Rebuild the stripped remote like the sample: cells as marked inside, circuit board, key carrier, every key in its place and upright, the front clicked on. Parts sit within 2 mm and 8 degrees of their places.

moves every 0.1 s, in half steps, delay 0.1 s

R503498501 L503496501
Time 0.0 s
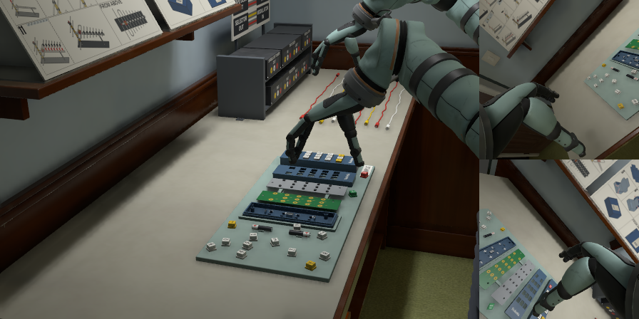C522 R551586591500600500404500529081t513490603i518589604m503590605e623550641 L531592480500600500596500471081t513510603i518411604m503410605e586571410

B501496500
B502486500
B503473500
L506494513 B505461500
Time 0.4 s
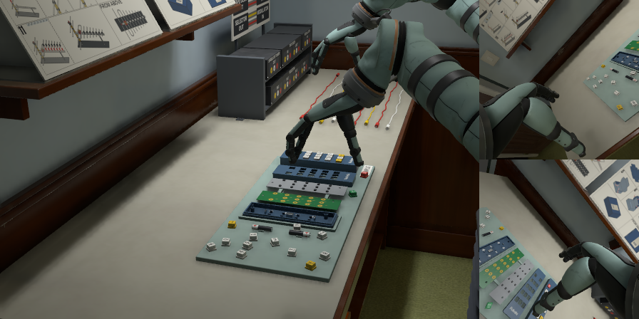C522 R551585593500600501404500529081t513490603i518589604m503590605e623550643 L531592482500600501596500471081t513510603i518411604m503410605e586571413

B507451500
B508444499
B508441499
B508441500
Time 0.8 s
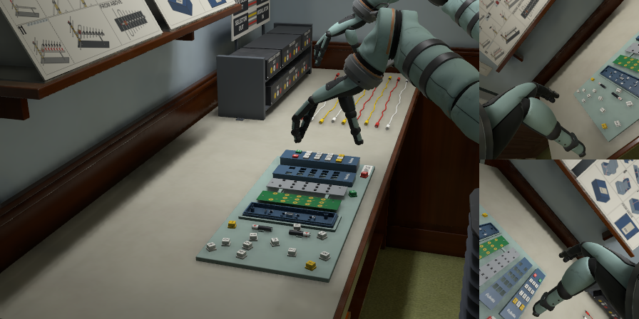C522 R555586618500600500404500529081t513490603i518589604m503590605e627550664 L535591507500600500596500471081t513510603i518411604m503410605e589571433

B508444500
B507451499
B505460499
B504472500
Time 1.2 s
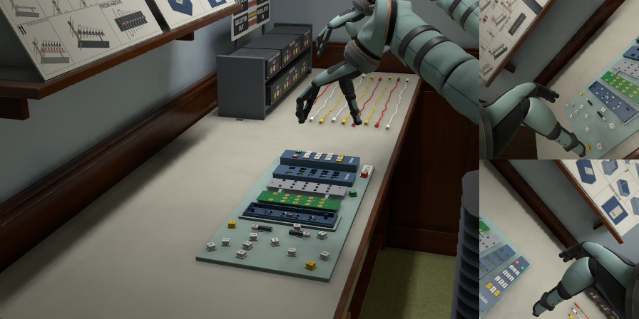C522 R559586642500600500404500529081t513490603i518589604m503590605e631550688 L539591531500600499596500471081t513510603i518411604m503410605e593571457

B502486500
hold
hold
hold
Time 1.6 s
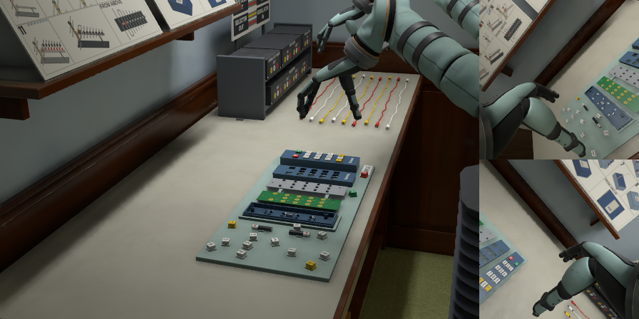C522 R560585646500600501404500529081t513490603i518589604m503590605e632550695 L540592534500600500596500471081t513510603i518411604m503410605e595570465

R503498505
hold
hold
hold
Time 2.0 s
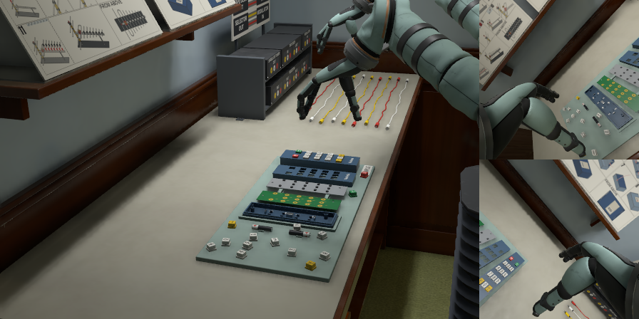C522 R560586646500600500404500529081t513490603i518589604m503590605e632550696 L540592535500600500596500471081t513510603i518411604m503410605e594571465

hold
hold
Li499500500m500507500
Li497500500m500525495
